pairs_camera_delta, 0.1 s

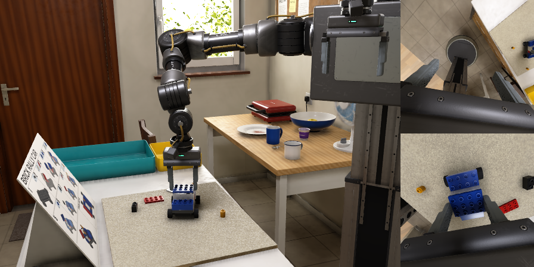R -52 163 1206, 3 97 25, -100 1 5, 63. L 350 -148 897, 3 97 25, -82 -12 56, 110. Base. Camera 560, -3 -97 -25

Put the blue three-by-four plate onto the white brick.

R: position x=+0 y=+0 z=+0 grip=+12 | L: position x=-1 y=+0 z=+0 | base forward=+0 left=+0 turn_left=+0.0
